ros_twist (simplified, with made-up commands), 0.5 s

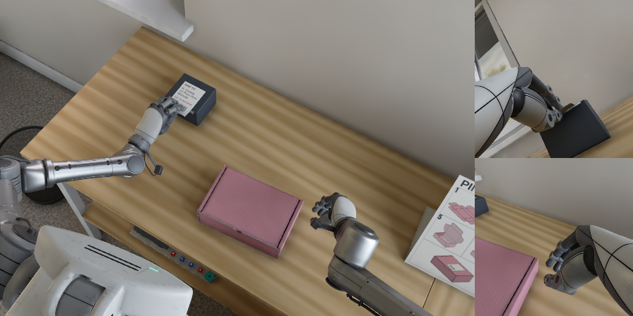R 567 -184 137, -1 42 -91, 100 1 0, 13, tips 16 36 134, 25 65 136, 7 65 136, -12 66 132. L 718 322 82, 88 -7 -46, -46 4 -89, 0, tips 18 -45 133, 26 -57 135, 6 -57 134, -12 -56 131. Base. Camera 1 -203 1323, 46 20 -87, 45 -89 3

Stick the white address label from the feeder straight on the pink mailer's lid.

right_twist: {linear: {x: 0.001, y: 0.000, z: -0.001}, angular: {x: 0.00, y: 0.00, z: 0.00}}
right_gripper: {position: 0.013}
right_thumb: {thumb_x: 0.000, thumb_y: 0.000, thumb_z: 0.000}
right_index: {index_x: 0.000, index_y: 0.000, index_z: 0.000}
right_middle: {middle_x: 0.000, middle_y: 0.000, middle_z: 0.000}
right_ring: {ring_x: 0.000, ring_y: 0.000, ring_z: 0.000}
left_twist: {linear: {x: -0.009, y: 0.001, z: 0.025}, angular: {x: 0.00, y: 0.00, z: 0.00}}
left_gripper: {position: 0.000}
left_thumb: {thumb_x: 0.000, thumb_y: 0.000, thumb_z: 0.000}
left_index: {index_x: 0.000, index_y: 0.000, index_z: 0.000}
left_middle: {middle_x: 0.000, middle_y: 0.000, middle_z: 0.000}
left_ring: {ring_x: 0.000, ring_y: 0.000, ring_z: 0.000}
cmd_vel: {linear: {x: 0.000, y: 0.000}, angular: {z: 0.000}}
